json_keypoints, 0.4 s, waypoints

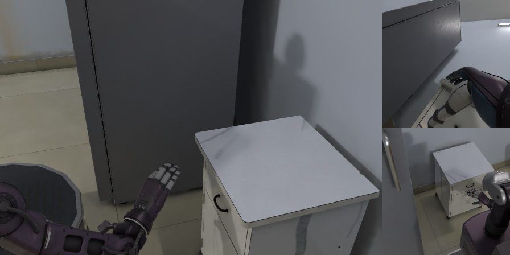R 467 -189 91, 65 63 -42, 28 31 91, 81, tips 13 -10 103, 18 89 104, 3 90 105, -11 90 102, -24 88 86. Camera 321 -865 708, 25 80 -55, 96 -30 1
{"arm": {"points": [389.1, -264.7, 141.4, 452.9, -204.4, 45.4, 481.4, -173.1, 136.7], "thumb": [12.6, -10.4, 103.3], "index": [17.7, 89.1, 104.2], "middle": [3.4, 89.7, 105.3], "ring": [-10.5, 90.0, 102.1], "little": [-23.6, 87.9, 85.7]}}

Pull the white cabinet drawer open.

{"arm": {"points": [387.1, -269.6, 138.8, 450.1, -208.8, 42.6, 480.4, -179.2, 133.8], "thumb": [12.5, -10.3, 103.3], "index": [17.8, 89.0, 104.3], "middle": [3.3, 89.6, 105.3], "ring": [-10.6, 89.9, 102.2], "little": [-23.7, 87.8, 85.8]}}
